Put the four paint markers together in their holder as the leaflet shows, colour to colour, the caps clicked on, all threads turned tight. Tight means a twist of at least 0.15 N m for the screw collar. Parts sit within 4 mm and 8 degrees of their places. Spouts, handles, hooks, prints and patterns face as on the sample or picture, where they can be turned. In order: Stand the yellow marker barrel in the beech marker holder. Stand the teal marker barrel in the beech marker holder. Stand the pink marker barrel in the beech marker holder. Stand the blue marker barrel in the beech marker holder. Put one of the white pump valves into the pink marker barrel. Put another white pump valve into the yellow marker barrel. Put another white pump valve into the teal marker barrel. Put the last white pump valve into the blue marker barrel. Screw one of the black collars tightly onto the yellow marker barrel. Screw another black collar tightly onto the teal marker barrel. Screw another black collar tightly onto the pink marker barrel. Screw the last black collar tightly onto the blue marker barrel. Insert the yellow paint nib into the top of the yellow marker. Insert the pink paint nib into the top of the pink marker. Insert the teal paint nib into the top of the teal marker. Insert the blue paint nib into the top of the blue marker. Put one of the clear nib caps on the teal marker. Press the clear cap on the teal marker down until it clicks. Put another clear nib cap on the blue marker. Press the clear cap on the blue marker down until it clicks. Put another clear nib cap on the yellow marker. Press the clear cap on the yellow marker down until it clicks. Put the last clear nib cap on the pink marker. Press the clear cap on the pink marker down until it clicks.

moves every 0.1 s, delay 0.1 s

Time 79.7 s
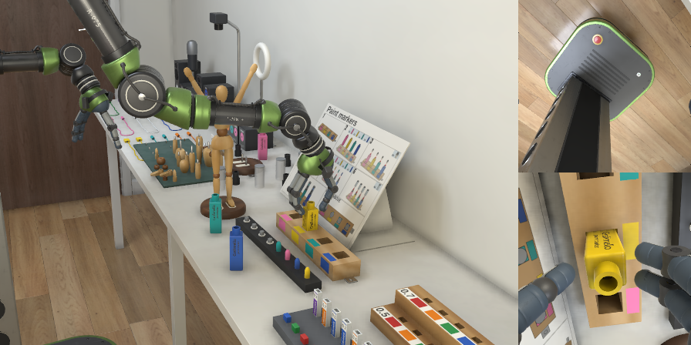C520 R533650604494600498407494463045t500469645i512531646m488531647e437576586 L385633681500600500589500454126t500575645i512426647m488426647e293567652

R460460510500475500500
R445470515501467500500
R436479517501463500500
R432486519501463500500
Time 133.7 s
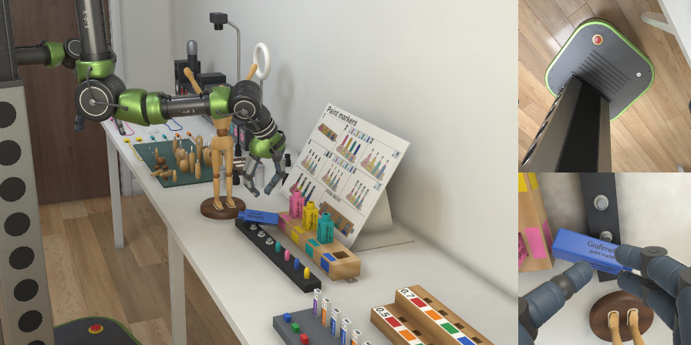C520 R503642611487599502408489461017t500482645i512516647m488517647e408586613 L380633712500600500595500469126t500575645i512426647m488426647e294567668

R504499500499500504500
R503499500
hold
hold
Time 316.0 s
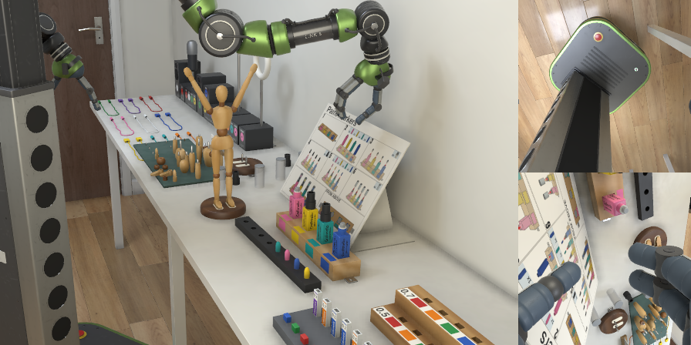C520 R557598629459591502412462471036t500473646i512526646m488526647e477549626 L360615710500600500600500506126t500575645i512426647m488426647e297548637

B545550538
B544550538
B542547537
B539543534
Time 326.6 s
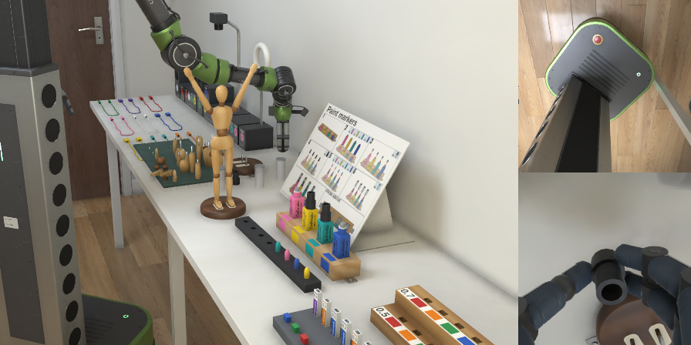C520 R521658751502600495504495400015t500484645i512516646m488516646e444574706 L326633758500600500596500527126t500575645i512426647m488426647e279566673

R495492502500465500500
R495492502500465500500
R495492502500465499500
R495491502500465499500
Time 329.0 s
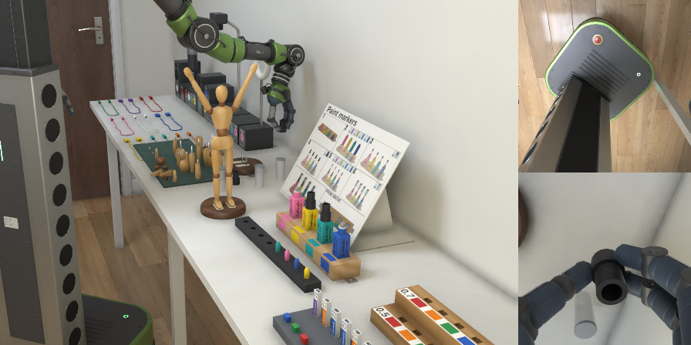C520 R521643758511599512566484574015t500484645i512516646m488516646e455563721 L326633758500600500596501527126t500575645i512426647m488426647e279566673

R502477505498465500500
R501474505498465501500
R500471504497465502500t500512496i500490496m500487495
R499468504497465502500
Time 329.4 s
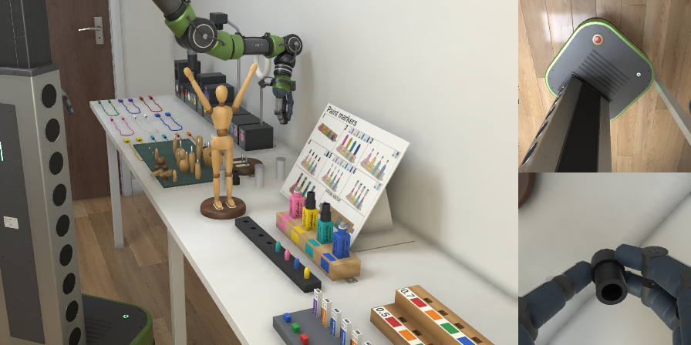C520 R522635760505599513528486595015t500484645i512516646m488516646e453564723 L326633758500600500596500527126t500575645i512426647m488426647e279566673

R498465504497465503500
R496465504497467503500
R495466503497471504500
R495471501497476503500
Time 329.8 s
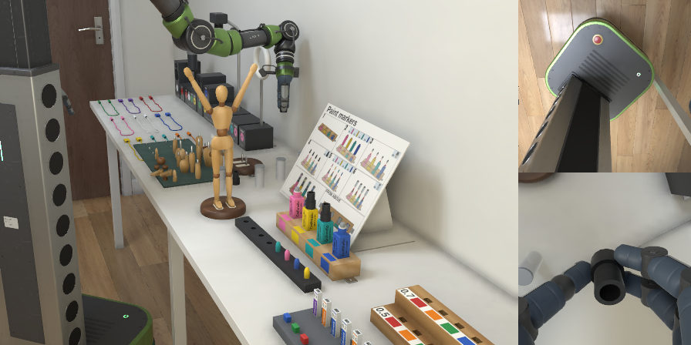C520 R522626762498599511495489599015t500483645i512516646m488516646e452564724 L326633758500600500596501527126t500575645i512426647m488426647e279566673

R496477500497482503500
R497484500498487502500
hold
hold
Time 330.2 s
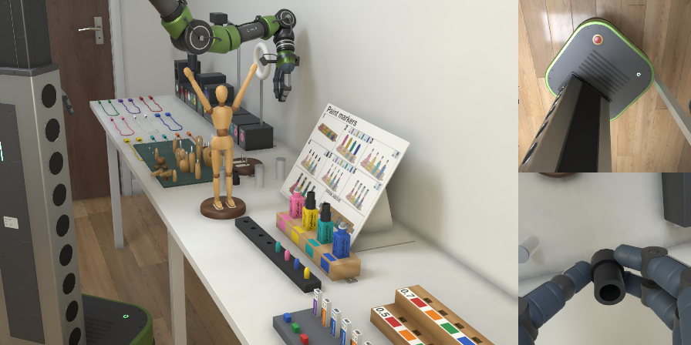C520 R521618762492600507472492596015t500483645i512516646m488516646e451565724 L326633758500600500596500527126t500575645i512426647m488426647e279566673

hold
hold
R499498499 L499499499
R499494499e500496500 L499495499e500496500
R499486499e500488500 L499487499e500488500
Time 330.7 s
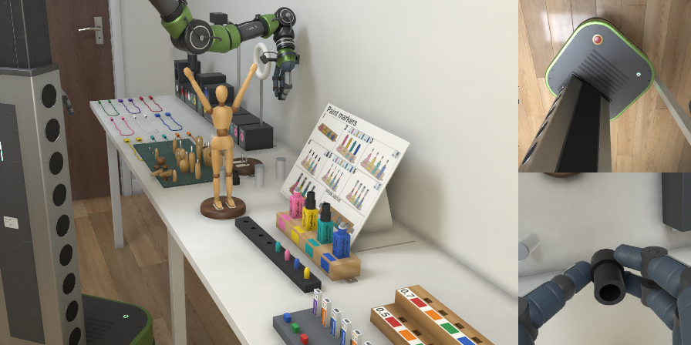C520 R521617762492599506470492595015t500483645i512516646m488516646e450565724 L326633758500600500596500527126t500575645i512426647m488426647e279566673

R499476499e500480500 L499477500e500480500
R499468499e500474500 L499469500e500474500
R498466499e500472500 L499467499e500472500
R498468499e500472500 L499469499e500472500
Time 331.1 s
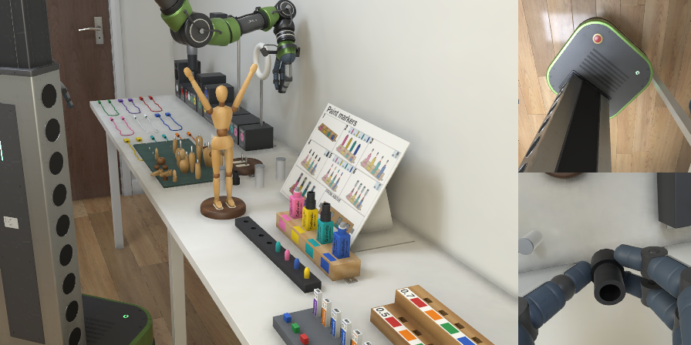C520 R521609762492599506470492595015t500483645i512516646m488516646e451560724 L326625758500600500596500527126t500575645i512426647m488426647e279561673

R499471500e500472500 L499472499e500472500
R499475500e500472500 L499476499e500473501
R499482500e500476500 L499483500e501477501
hold
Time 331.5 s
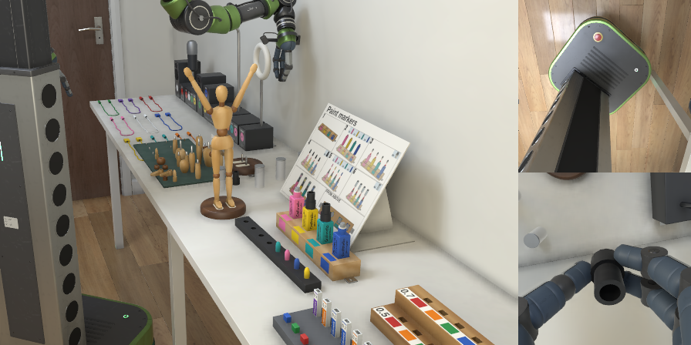C520 R521600762492599506470492595015t500483645i512516646m488516646e451551724 L327616758500600500596500527126t500575645i512426647m488426647e279552673

hold
hold
hold
B500499499
B496495492
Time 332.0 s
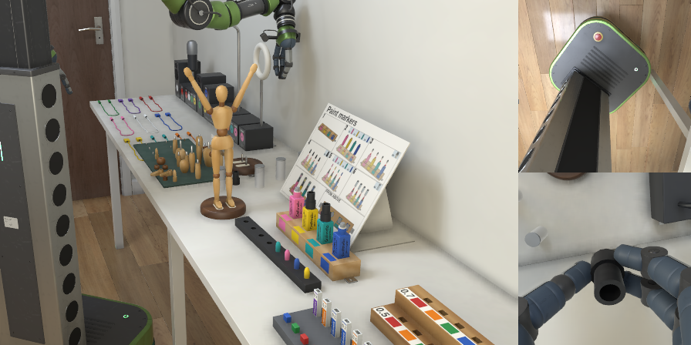C520 R521599762492599506470492595015t500483645i512516646m488516646e450547724 L327615758500600500596500527126t500575645i512426647m488426647e279548673

B490486480
B483476465
B476467452
B470460441
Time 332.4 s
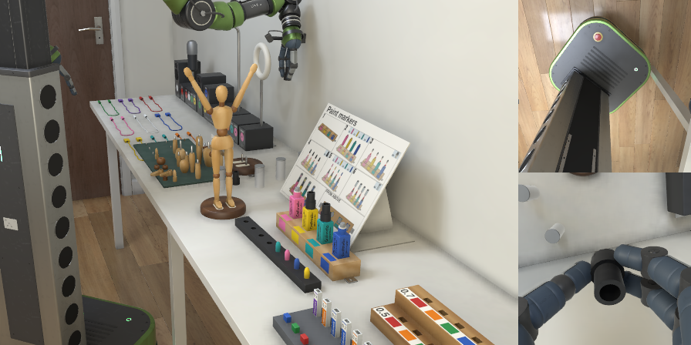C520 R527598749493600506475493596015t500483645i512516646m488516646e456547714 L333615755500600499598500522126t500575645i512426647m488426647e282548671

B465454432
R500500497501500500500 L500499497 B462451426
B460449423
B460449423
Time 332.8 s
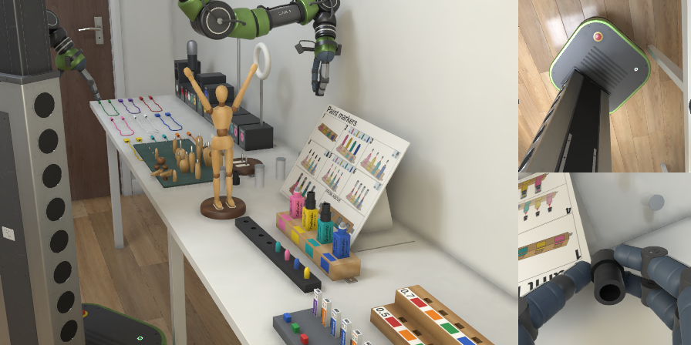C520 R548599693493599508493492599015t500483645i512516646m488516646e470547673 L358615735499600500600501503126t500575645i512426647m488426647e291548664

B461451425
B464454429
B468459437
B473465447
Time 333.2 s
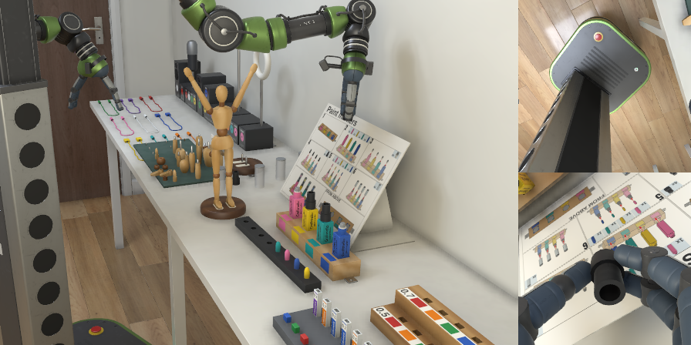C520 R557599626496599510515491598015t500483645i512516646m488516646e477547624 L381615708499600500598501482126t500575645i512426647m488426647e301548653

B479473459
B487482472
B494491487
hold
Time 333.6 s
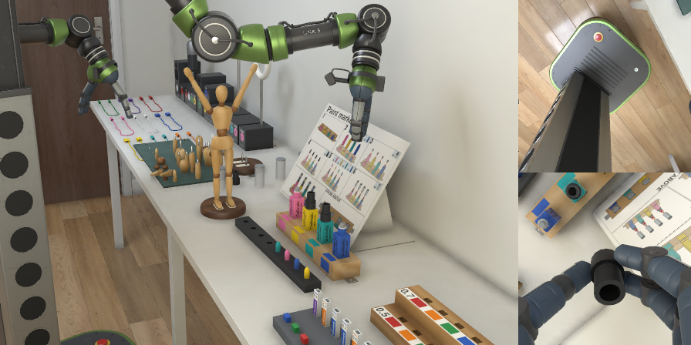C520 R555599586497599510527491596015t500483645i512516646m488516646e476547595 L391615690500600501595501469126t500575645i512426647m488426647e305548646

hold
hold
hold
hold
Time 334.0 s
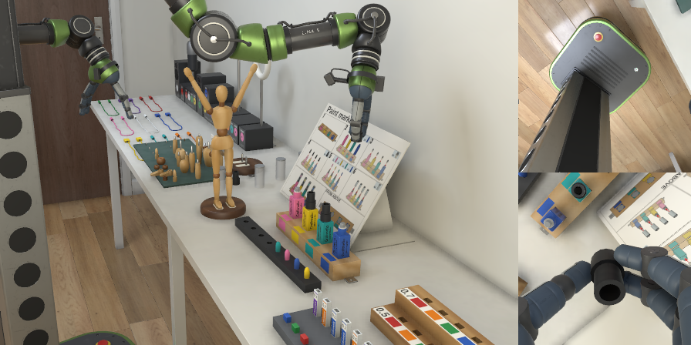C520 R555599587497599510527492596015t500483645i512516646m488516646e476547594 L391615691500600500595500469126t500575645i512426647m488426647e305548646

hold
hold
hold
R499498502
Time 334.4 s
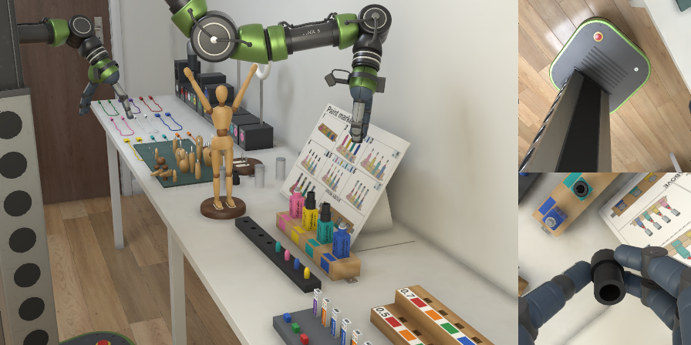C520 R555599585497599510528491596015t500483645i512516646m488516646e476547594 L392615690500600500595501469126t500575645i512426647m488426647e305548646

hold
hold
hold
R496501502500496500500
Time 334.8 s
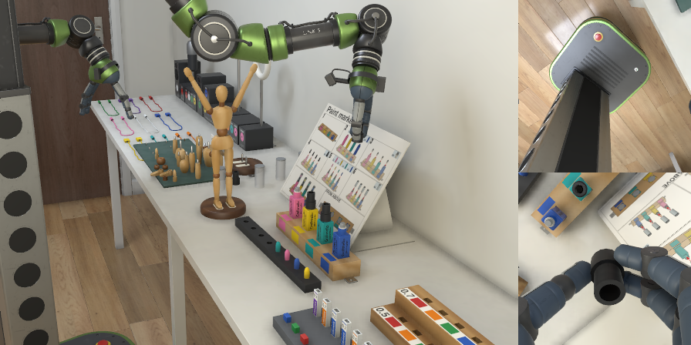C520 R556599586497599510528491596015t500483645i512516646m488516646e476547594 L392615691499600500595500469126t500575645i512426647m488426647e305548646

R493504507500491499500
R489509513499484499500
R485513518499478498500
R480517523499471498500
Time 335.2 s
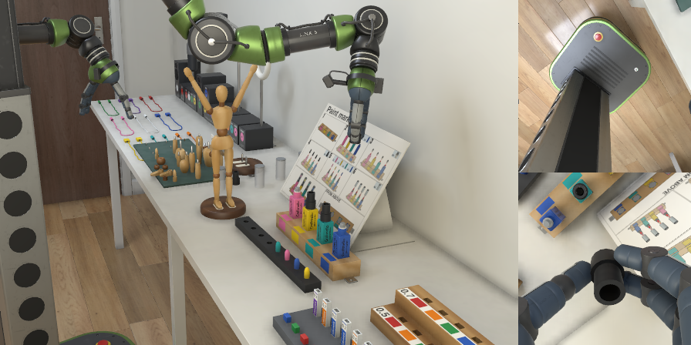C520 R554600588497599510520491598015t500483645i512516646m488516646e474549594 L392615690499600500595501469126t500575645i512426647m488426647e305548646

R477519527499465498500
R475521529499462498500
R474522530500461498500
R474523530500461499500
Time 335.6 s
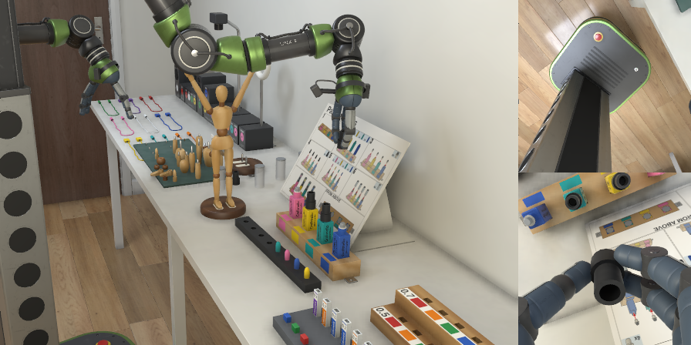C520 R548607596495600507484493599015t500483645i512516646m488516646e462556597 L392615690499600500595500469126t500575645i512426647m488426647e305548646

R474523530500461499500
R474523530501461499500
R474523529501461499500
R473524529502461499500
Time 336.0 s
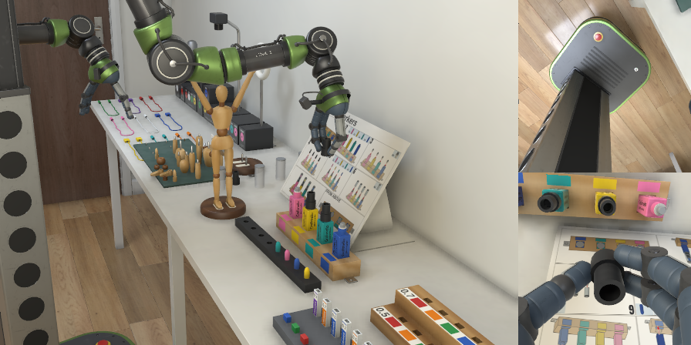C520 R540614605494600504444493582015t500483645i512516646m488516646e450561598 L392615690499600500595500469126t500575645i512426647m488426647e305548646

R474525529502460500500
R474527527502461500500
R476530526502462500500
R480533521502465500500
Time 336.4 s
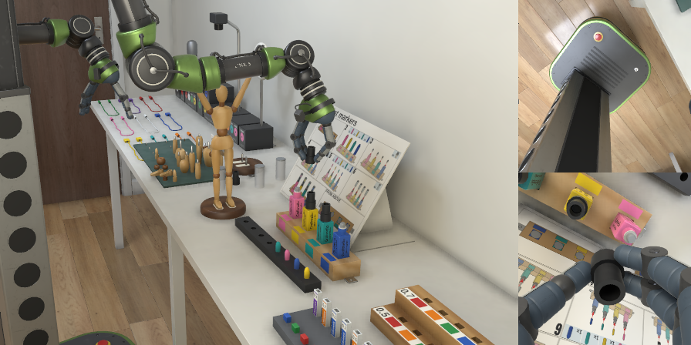C520 R532623615492600503414492550015t500483645i512516646m488516646e438565597 L391615691500600500595500469126t500575645i512426647m488426647e305548646

R484534517502470500500
R490531510501480500500
R494525505
R497516501
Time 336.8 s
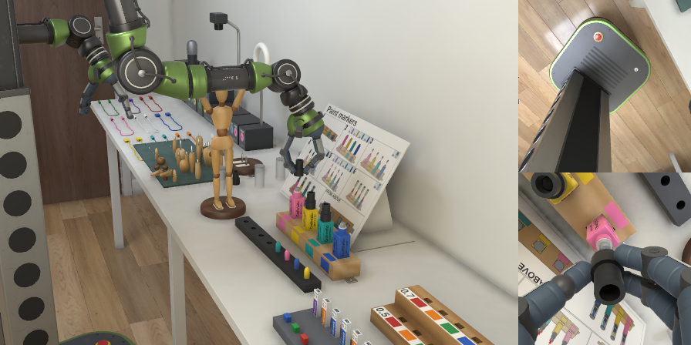C520 R526633621491600501402491517015t500483645i512516646m488516646e433566596 L391615691500600500595500469126t500575645i512426647m488426647e305548646

hold
hold
hold
hold
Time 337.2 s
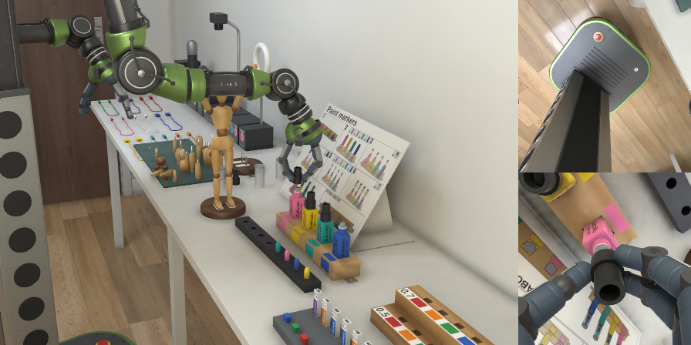C520 R526637621491600501401491514015t500483645i512516646m488516646e433566596 L391615691500600500595500469126t500575645i512426647m488426647e305548646

R500500500500500499500
R500501501
R500503501500500498500
R499505501500500497500
R499506501
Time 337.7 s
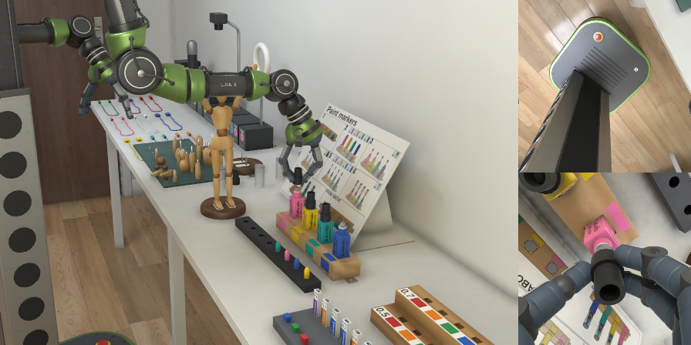C520 R526638622492600501401492514015t500483645i512516646m488516646e433566596 L391615691500600500595500469126t500575645i512426647m488426647e305548646

R499508500
R499510500
R499512500
R499513500
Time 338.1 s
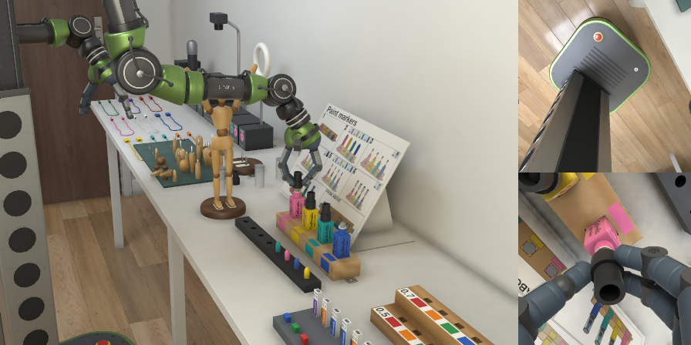C520 R526641622494600501401494514015t500483645i512516646m488516646e432566596 L391615691500600500595500469126t500575645i512426647m488426647e305548646

R499513500
R499511500
R499511499
hold
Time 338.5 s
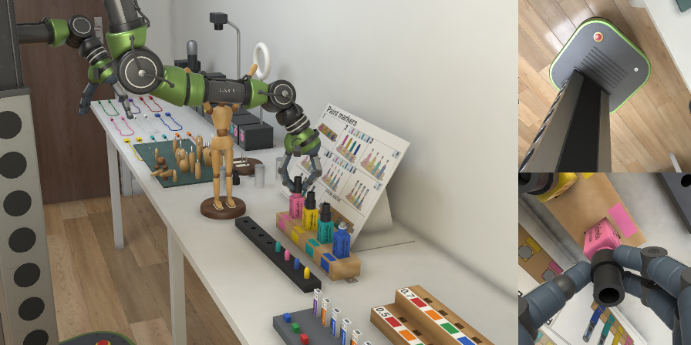C520 R526645622494600501401494514015t500483645i512515645m488516646e433566596 L391615691500600500595500469126t500575645i512426647m488426647e305548646

hold
Rt500513494i500492497m500489496
hold
hold
